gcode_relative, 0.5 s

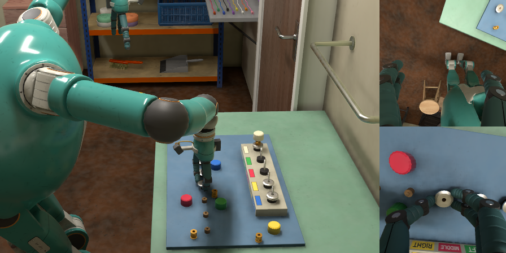R 428 -276 34, 0 0 -100, 13 99 0, 24, tips 0 -21 145, 12 21 146, -12 20 147. L 323 207 313, 0 0 -100, 0 -100 0, 126, tips 0 75 145, 12 -74 147, -12 -74 147. Base. Camera -6 -1393 880, 29 82 -49, 94 -33 0

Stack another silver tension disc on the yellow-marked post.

T1 G91 G1 X54.4 Y-30.1 Z43.9 A0.0 B-0.1 C-4.0 S8.8
